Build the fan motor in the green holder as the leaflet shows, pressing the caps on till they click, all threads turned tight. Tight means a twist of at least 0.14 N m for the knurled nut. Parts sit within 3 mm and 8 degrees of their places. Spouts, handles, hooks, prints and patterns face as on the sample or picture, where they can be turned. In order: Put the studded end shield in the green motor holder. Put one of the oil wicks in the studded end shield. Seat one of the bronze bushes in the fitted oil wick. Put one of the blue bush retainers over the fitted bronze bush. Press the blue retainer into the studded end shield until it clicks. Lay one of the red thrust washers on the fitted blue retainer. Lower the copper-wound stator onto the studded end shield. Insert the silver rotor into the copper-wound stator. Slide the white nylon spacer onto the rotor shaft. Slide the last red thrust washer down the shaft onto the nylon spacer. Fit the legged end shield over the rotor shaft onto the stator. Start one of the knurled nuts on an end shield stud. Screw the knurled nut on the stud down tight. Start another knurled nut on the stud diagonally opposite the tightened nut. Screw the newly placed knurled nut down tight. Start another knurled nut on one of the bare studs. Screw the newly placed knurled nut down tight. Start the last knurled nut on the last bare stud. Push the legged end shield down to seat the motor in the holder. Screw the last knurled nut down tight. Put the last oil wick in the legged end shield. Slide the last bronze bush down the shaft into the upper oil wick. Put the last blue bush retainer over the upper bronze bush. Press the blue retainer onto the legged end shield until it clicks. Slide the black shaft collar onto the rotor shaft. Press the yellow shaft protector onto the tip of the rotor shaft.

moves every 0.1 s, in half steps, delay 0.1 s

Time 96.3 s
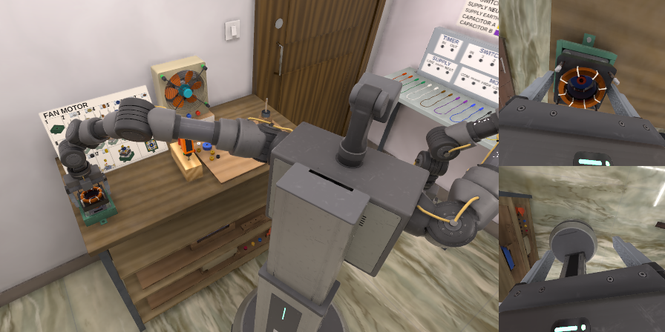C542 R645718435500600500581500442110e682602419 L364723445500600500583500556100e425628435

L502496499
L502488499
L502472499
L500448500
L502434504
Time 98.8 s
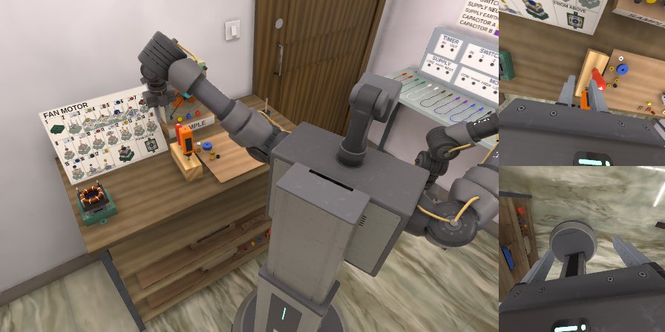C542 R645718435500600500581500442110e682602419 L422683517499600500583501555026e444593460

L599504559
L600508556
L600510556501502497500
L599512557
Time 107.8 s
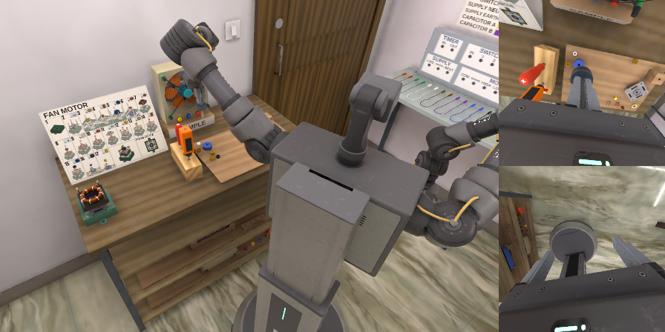C542 R645718435500600500581500442110e683602419 L450680543501600500585499553008e454593483

L404482435
L404484435
L403486433
L407488432
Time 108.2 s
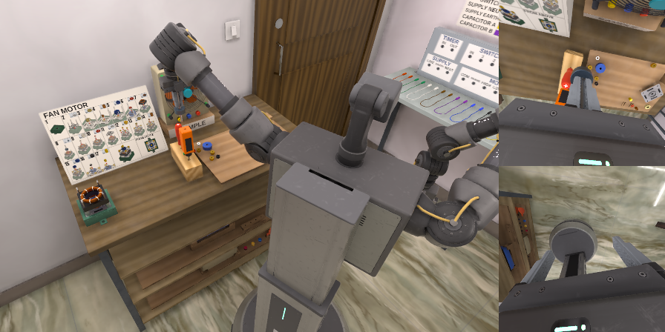C542 R645718435500600500581500442110e682602419 L428676528501600500585499553008e448591469

L408492429
L412496427
L412500425
L417502420
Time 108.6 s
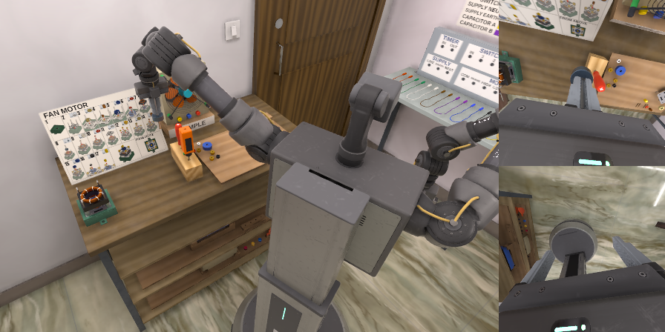C542 R645718435500600500581500442110e682602419 L411676515501600500585499553008e446592463

L420506417
L426508411
L431512409
L436512404
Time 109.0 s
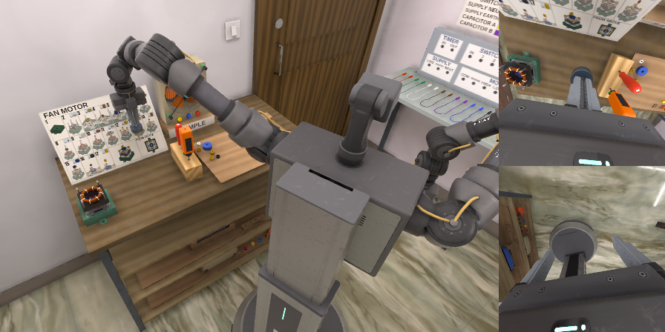C542 R645718435500600500581500442110e682602419 L395678498501600500585499553008e443594456

L441512402
L445512400
L447512399
L447512399
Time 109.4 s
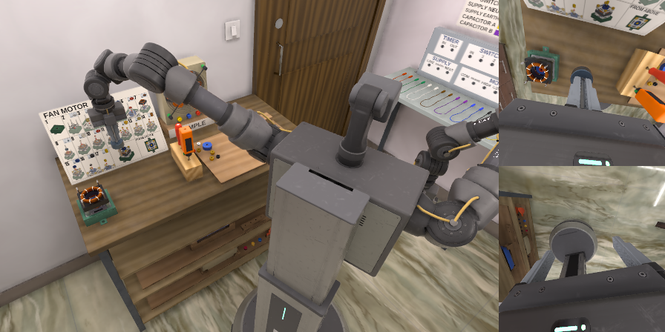C542 R645718435500600500581500442110e682602419 L382682477501600500585499553008e440596447

L448516401
L447522404
L450530411
L455540426
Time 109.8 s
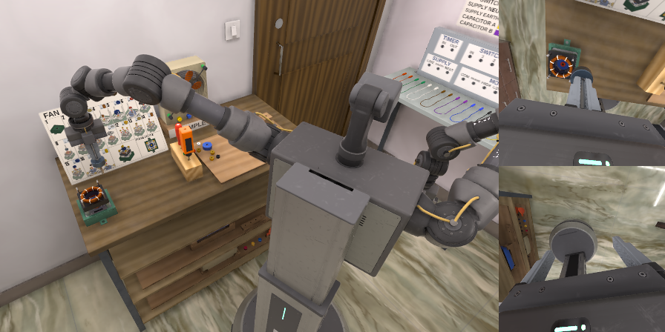C542 R645718435500600500581500442110e682602419 L371686457501600500585499553008e436602441

L464550444
L475556461
L485556478
L493546490
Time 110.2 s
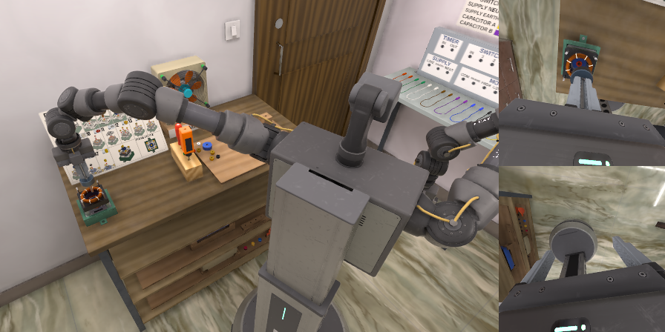C542 R645718435500600500581500442110e682602419 L364697446501600500585499553008e431611438

L498534496
L501518497
L502508499
hold
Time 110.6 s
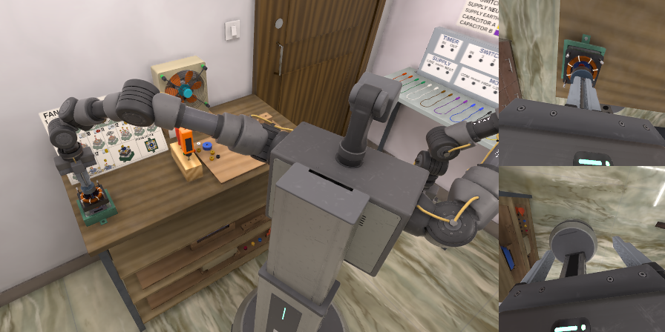C542 R645718435500600500581500442110e682602419 L363704445501600500585499553008e429616437

hold
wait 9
L504504500
L504510500
L502512499
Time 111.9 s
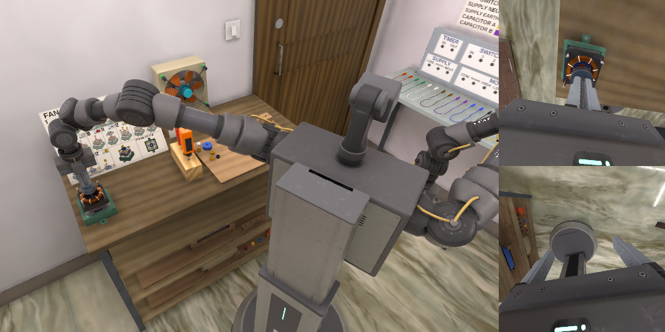C542 R645718435500600500581500442110e682602419 L364705445501600500585499553008e429617436

L500512500
L500518500
L500528500
L498546501
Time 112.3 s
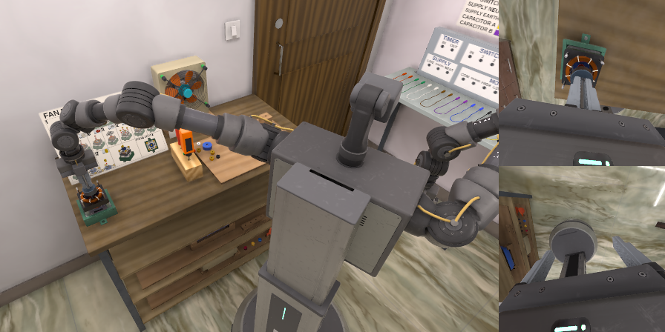C542 R645718435500600500581500442110e682602419 L364706445500600501584500554008e428618436

L498564501
L495572504
L496576506
L484514503499500498500
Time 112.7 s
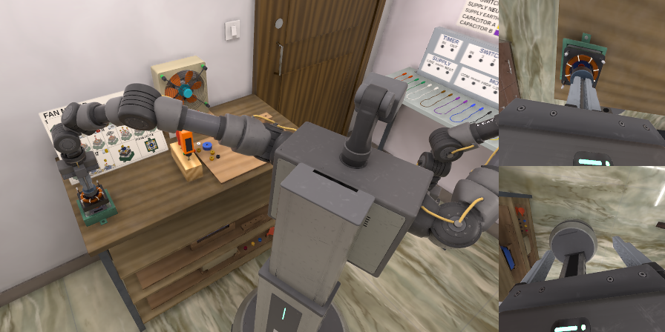C542 R647719435499600500581501442110e683602420 L364707444498600502584500554008e428619435

hold
hold
hold
L501514502
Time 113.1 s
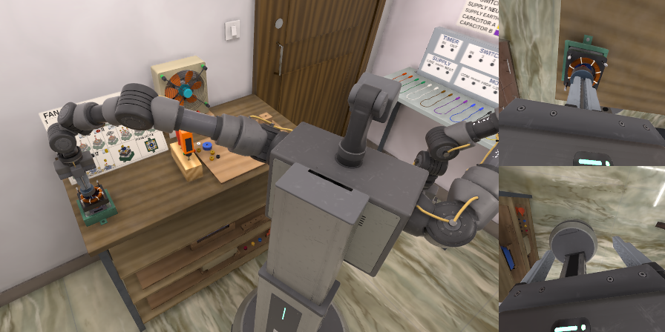C542 R645718435500600500581500442110e682602419 L362707444501600501584499554008e428619436

R496498500
L496512502
L497510504
L499508503
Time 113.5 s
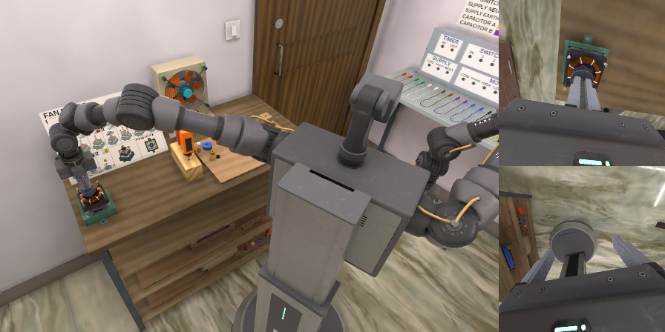C542 R645718435500600500581500442110e682602419 L363707444499600502584500554008e428618435

L499506503
L498504501
L500502500
hold
